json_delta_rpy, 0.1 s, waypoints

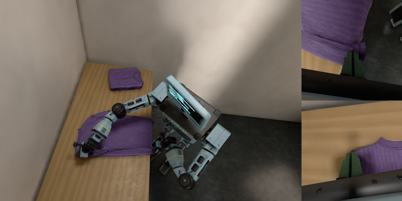R 730 -431 59, 45 -36 -82, -63 -78 -1, 2. L 260 -53 23, 31 -36 -88, -60 64 -47, 3. Base. Camera 836 125 1436, -52 -30 -80, -66 73 16

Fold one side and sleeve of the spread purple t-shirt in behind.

{"right": {"position": {"x": -8.1, "y": -20.8, "z": 0.0}, "rotation": {"roll": -0.3, "pitch": 0.2, "yaw": 1.4}, "grip": 0.00}, "left": {"position": {"x": 0.0, "y": 0.0, "z": -2.0}, "rotation": {"roll": -3.4, "pitch": -3.2, "yaw": 0.2}, "grip": 0.00}, "base": {"forward": 0.2, "left": -0.3, "turn_left": -0.1}}
